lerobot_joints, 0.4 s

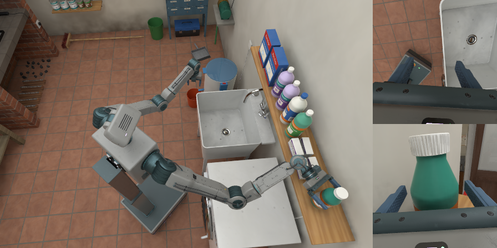R joints 45 59 68 -39 -85 -122, 468 -927 618, -26 -96 -3, -96 26 0, 110. L joints 60 -10 55 -5 -115 -140, 766 125 323, 0 0 -100, 55 -84 0, 78. Torso joints 932. Camera -91 -559 1667, 36 33 -87, 65 -76 -2
{"right_j1.pos": 45.5, "right_j2.pos": 59.4, "right_j3.pos": 68.4, "right_j4.pos": -39.3, "right_j5.pos": -85.3, "right_j6.pos": -122.3, "right_grip.pos": 100, "left_j1.pos": 60.0, "left_j2.pos": -10.2, "left_j3.pos": 55.0, "left_j4.pos": -5.4, "left_j5.pos": -115.2, "left_j6.pos": -140.3, "left_grip.pos": 71, "t1.pos": 932.4}

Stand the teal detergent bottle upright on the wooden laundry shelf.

{"right_j1.pos": 46.1, "right_j2.pos": 56.3, "right_j3.pos": 74.8, "right_j4.pos": -42.4, "right_j5.pos": -90.7, "right_j6.pos": -126.4, "right_grip.pos": 100, "left_j1.pos": 60.0, "left_j2.pos": -10.1, "left_j3.pos": 54.9, "left_j4.pos": -5.4, "left_j5.pos": -115.1, "left_j6.pos": -140.3, "left_grip.pos": 71, "t1.pos": 932.4}
